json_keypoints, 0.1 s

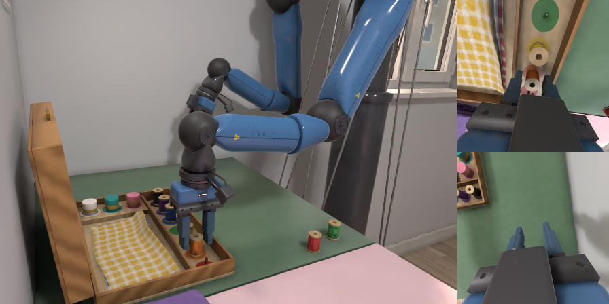R 409 -209 147, 46 0 -89, 0 -100 0, 38. L 565 227 39, 0 0 -100, -100 0 0, 40. Base. Camera 814 795 410, -46 -84 -29, -88 47 5
{"right": {"points": [354.7, -209.4, 254.1, 409.5, -180.3, 147.3, 409.4, -238.5, 147.3]}, "left": {"points": [564.5, 226.4, 159.1, 534.8, 226.7, 39.0, 595.1, 226.7, 39.2]}, "base": [0.0, 0.0, 0.000]}

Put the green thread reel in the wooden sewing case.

{"left": {"points": [563.9, 226.0, 171.3, 534.4, 226.4, 51.2, 594.7, 226.3, 51.5]}}
